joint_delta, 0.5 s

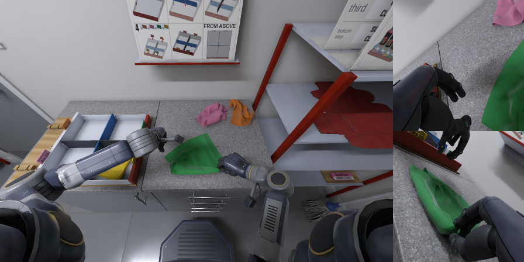R joints 45 -21 -21 116 50 -80 -75, 366 -113 35, 25 28 -92, 63 68 38, 0, tips 19 45 121, 23 58 125, 5 52 123, -10 42 59, -21 40 53. L joints 53 57 -98 117 21 -84 68, 452 150 89, 3 1 -100, -100 -9 -3, 30, tips 15 -24 124, 24 -69 125, 6 -69 125, -10 -40 66, -21 -39 59. Torso joints 651. Base. Head 0 52. Camera 107 1 636, 61 0 -79, 0 -100 0

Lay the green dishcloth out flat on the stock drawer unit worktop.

R500501500500499500501525t496480503i501511500m501517503r500499507l500499506 Lt500500500i500500500m500500500r500500500l500500500 B500500500
